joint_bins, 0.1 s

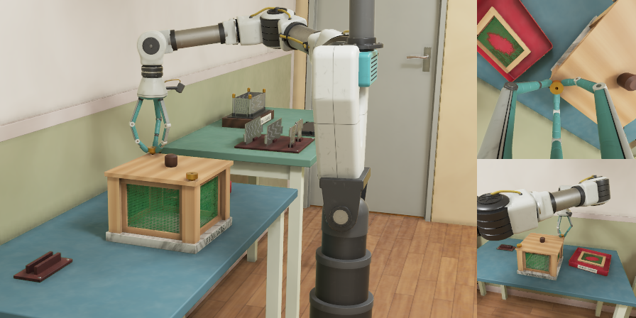R joints 109 53 -116 76 -77 81 103, 602 -347 962, 0 0 -100, -11 99 0, 23, tips 0 -17 199, 15 9 198, -16 9 199. Torso joints 355. Base. Camera -210 1549 1407, 28 -93 -22, -96 -29 2

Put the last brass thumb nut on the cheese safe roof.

129 128 126 128 129 127 167 11 128 128 128 128 128 128 128 128 128 128 128 128 128
